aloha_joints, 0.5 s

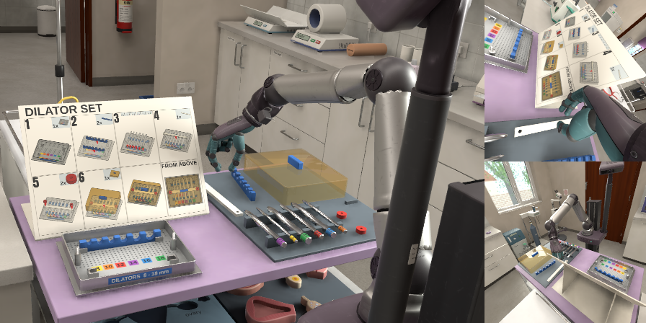R joints 18 31 23 78 24 53 -70, 622 79 115, 3 -1 -100, 53 85 0, 17, tips 15 31 124, 24 63 125, 7 63 125, -10 40 66, -21 39 59. Torso joints 609. Base. Camera -605 758 679, 80 -47 -36, -48 -87 8
[0.306, 0.543, 0.393, 1.361, 0.413, 0.921, -1.216, 0.18, 0.015, 0.031, 0.124, 0.024, 0.063, 0.125, 0.007, 0.063, 0.125, -0.010, 0.040, 0.066, -0.021, 0.039, 0.059, 0.609, 0.000, 0.000, 0.000]

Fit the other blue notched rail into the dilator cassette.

[0.365, 0.940, 0.414, 0.766, 0.313, 1.415, -1.517, 0.19, 0.015, 0.031, 0.124, 0.024, 0.064, 0.125, 0.007, 0.063, 0.126, -0.010, 0.040, 0.066, -0.021, 0.039, 0.059, 0.609, 0.000, 0.000, 0.000]
